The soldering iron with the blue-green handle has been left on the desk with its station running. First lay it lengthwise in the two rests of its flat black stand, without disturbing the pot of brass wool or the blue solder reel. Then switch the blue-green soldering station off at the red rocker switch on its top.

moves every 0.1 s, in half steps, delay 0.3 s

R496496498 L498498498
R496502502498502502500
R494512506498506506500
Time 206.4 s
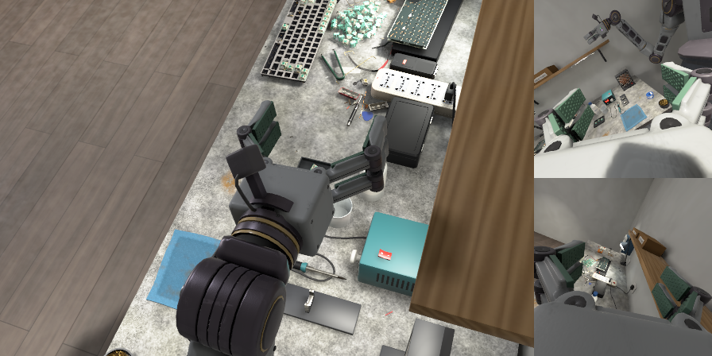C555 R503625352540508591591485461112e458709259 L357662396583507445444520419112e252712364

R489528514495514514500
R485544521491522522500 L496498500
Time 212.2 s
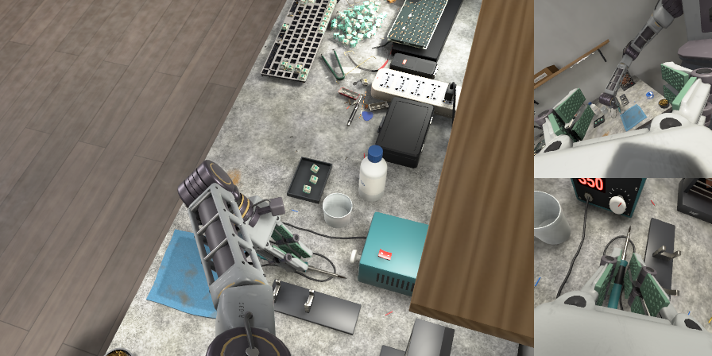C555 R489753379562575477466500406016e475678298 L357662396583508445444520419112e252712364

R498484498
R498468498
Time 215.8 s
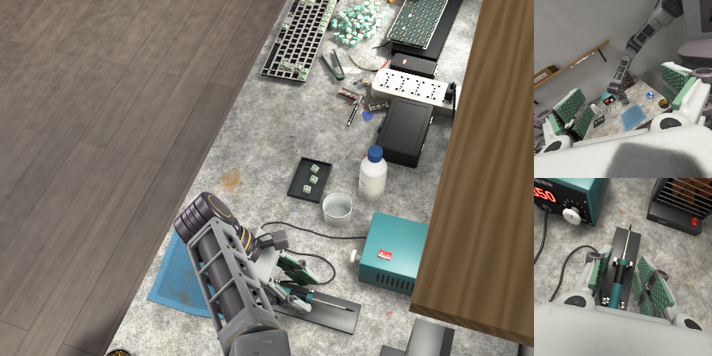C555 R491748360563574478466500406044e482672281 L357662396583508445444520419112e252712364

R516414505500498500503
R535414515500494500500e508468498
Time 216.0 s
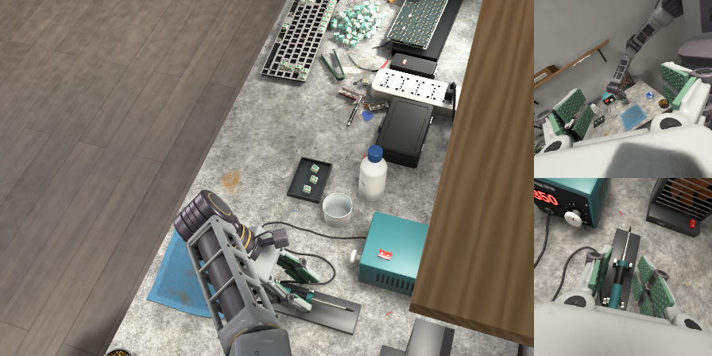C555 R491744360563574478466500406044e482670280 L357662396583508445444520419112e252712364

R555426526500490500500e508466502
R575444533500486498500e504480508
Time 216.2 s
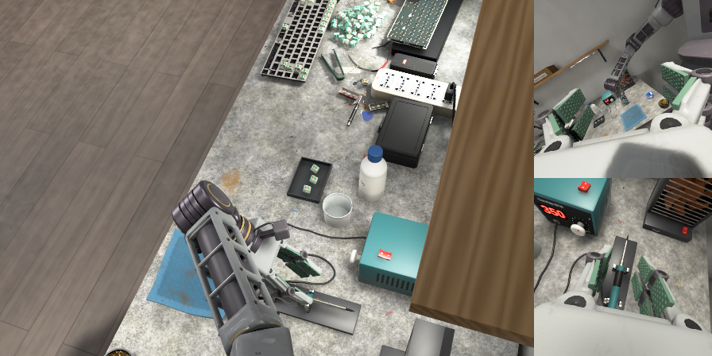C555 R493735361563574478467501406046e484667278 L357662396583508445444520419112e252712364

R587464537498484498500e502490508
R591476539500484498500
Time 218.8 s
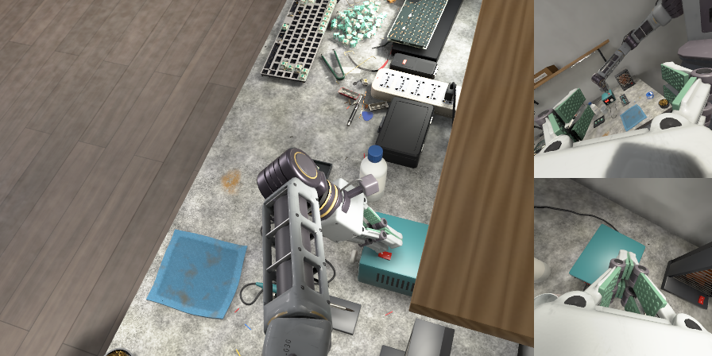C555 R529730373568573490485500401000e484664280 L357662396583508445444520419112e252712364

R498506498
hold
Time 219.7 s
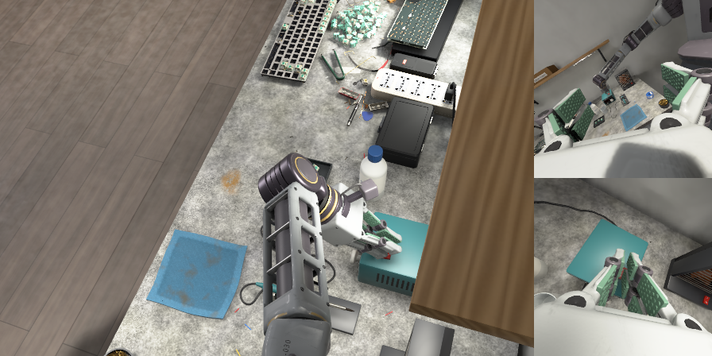C555 R529731373567573490486500401017e484664280 L357662396583508445444520419112e252712364

R458472500
R456474500500500500532
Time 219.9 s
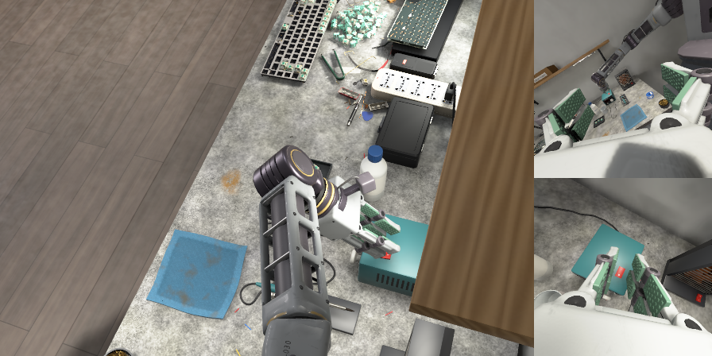C555 R526724373568573491486500401039e485662279 L357662396583508445444520419112e252712364

R454476500
R454478500498500500532e499494514
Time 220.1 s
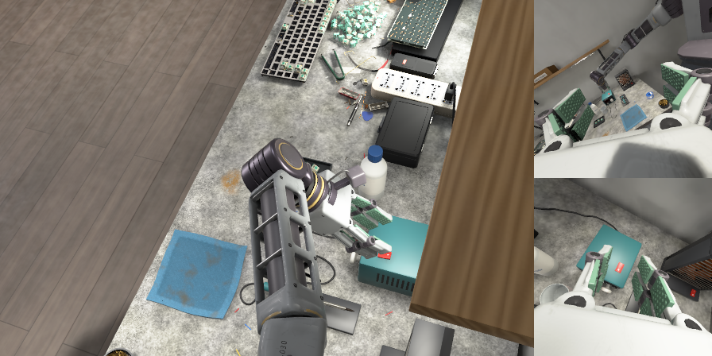C555 R523722373568573491486500401051e485661278 L357662396583508445444520419112e252712364

R454478502
R456476502500500500521
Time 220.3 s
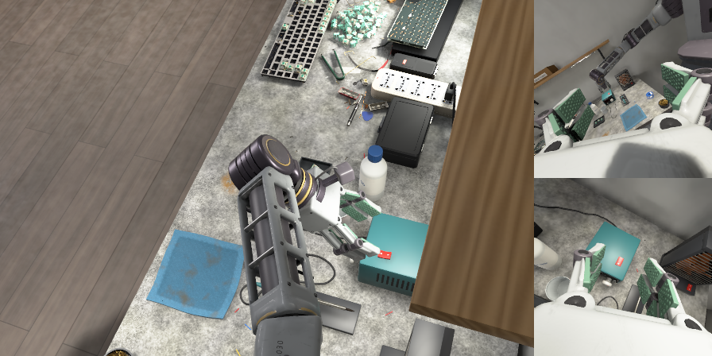C555 R517719373568573491486501401079e485661278 L357662396583508445444520419112e252712364

R456478500
R460478501
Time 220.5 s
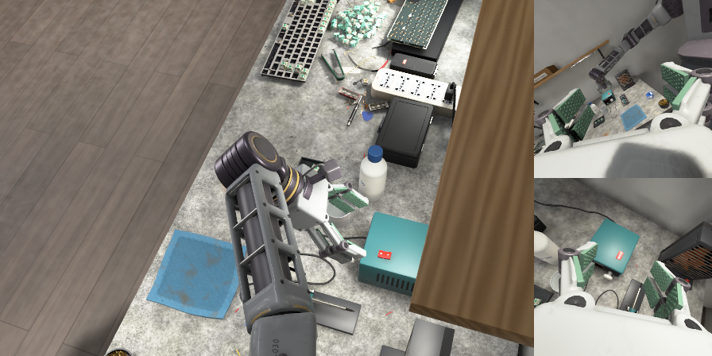C555 R512717374568573491486500401098e485660279 L357662396583508445444520419112e252712364

R470484499
R478488499
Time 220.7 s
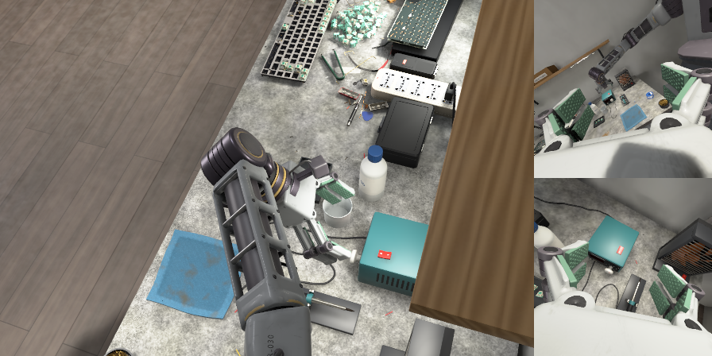C555 R508715374568573491486500401110e485660279 L357662396583508445444520419112e252712364

hold
hold
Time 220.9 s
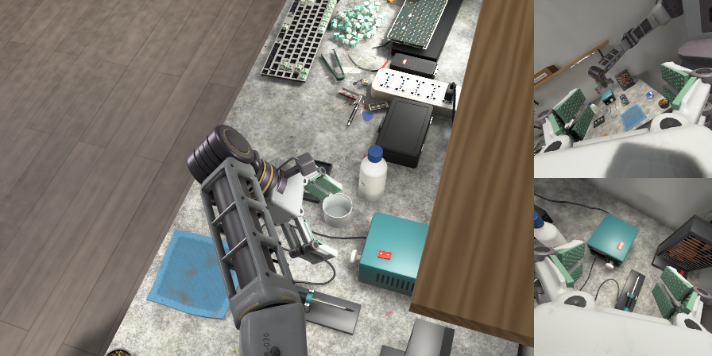C555 R503712374568573491486500401112e485660280 L357662396583508445444520419112e252712364

hold
R498496498
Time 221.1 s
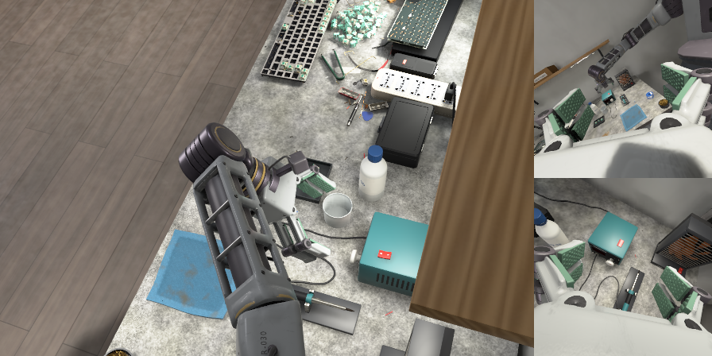C555 R501712374568573491486500401112e485660280 L357662396583508445444520419112e252712364

hold
hold
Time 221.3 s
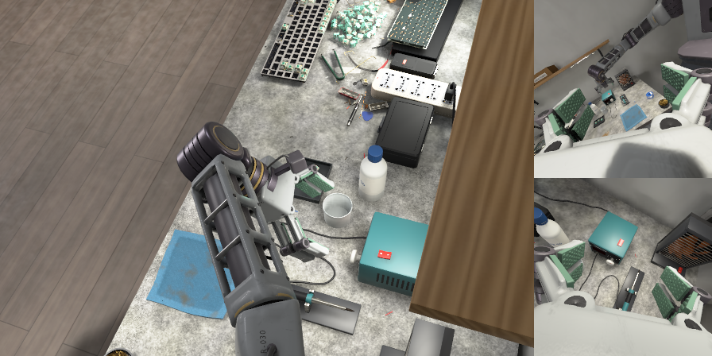C555 R502712374568573491486500401112e485660281 L357662396583508445444520419112e252712364

hold
R498496498
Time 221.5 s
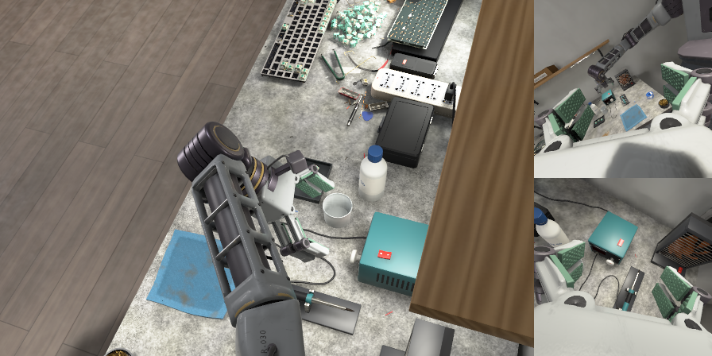C555 R502712374568573491486500401112e485660281 L357662396583508445444520419112e252712364

hold
hold
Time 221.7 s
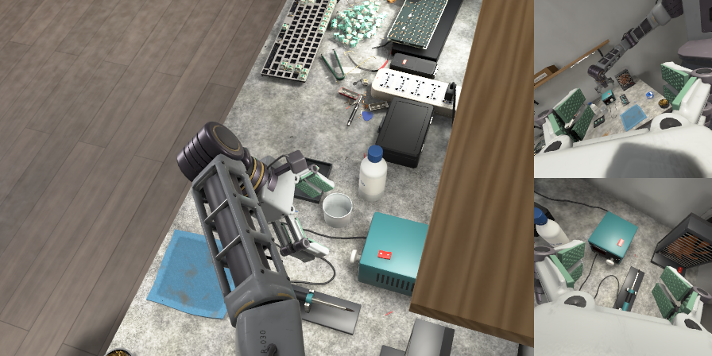C555 R502712374568573491486500401112e485660281 L357662396583508445444520419112e252712364

R498496498
hold
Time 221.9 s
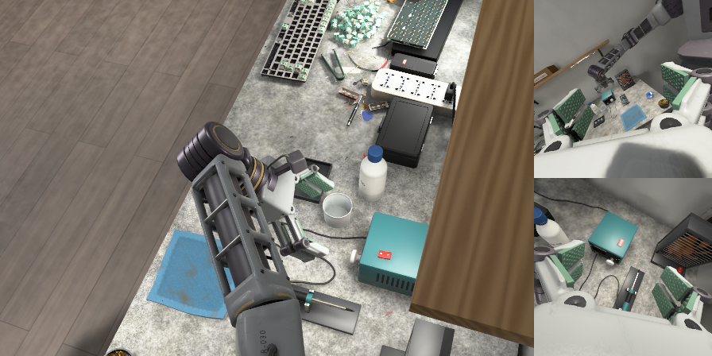C555 R502712374568573491486500401112e485660280 L357662396583508445444520419112e252712364

done
